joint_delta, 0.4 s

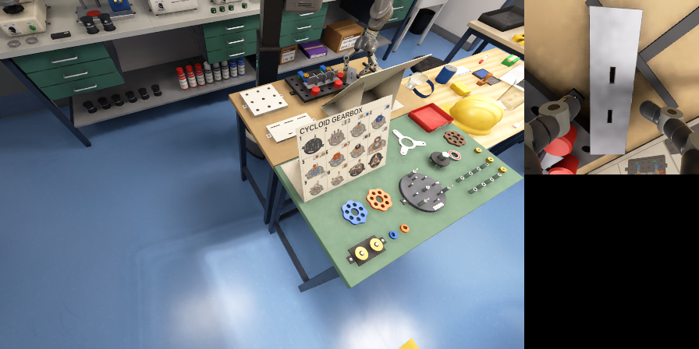R joints 21 45 -18 124 19 17 -39, 369 -274 882, -9 -8 -99, 92 -38 -5, 67, tips 0 -48 176, 30 124 157, 0 43 178, -30 124 157. Torso joints 891. Base. Camera -297 -1387 1588, 9 53 -84, 99 -10 4

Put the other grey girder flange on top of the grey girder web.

R524535525489516465502499t500502500i500501500m500501500r500500501 B500500500
